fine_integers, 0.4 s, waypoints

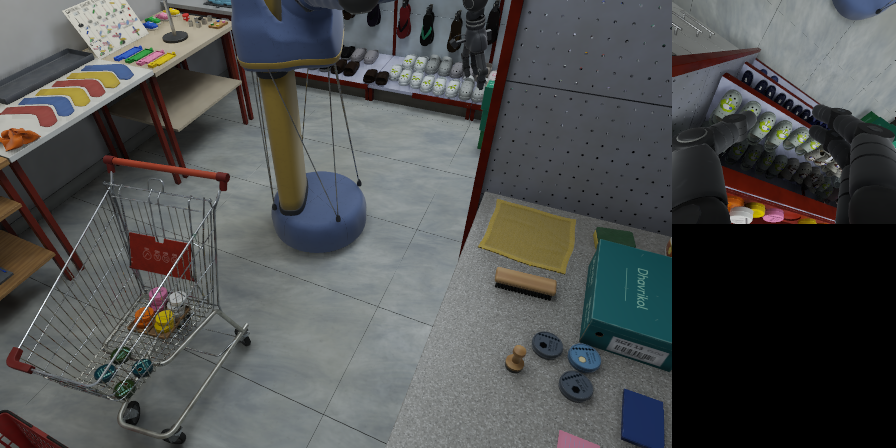R 662 -474 1142, 17 3 -99, -16 99 0, 73, tips 0 -48 177, 15 47 178, -15 47 178. Base. Camera 303 -2002 1893, -8 72 -69, 100 6 -5
66212,-47373,114245,-2388,29609,235,7254,0,-4842,17658,1517,4660,17828,-1517,4663,17814,0,0,0

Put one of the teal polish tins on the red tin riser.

66144,-47394,114266,-2384,29597,250,7315,0,-4890,17662,1517,4681,17827,-1517,4698,17818,-6138,-6059,-1311
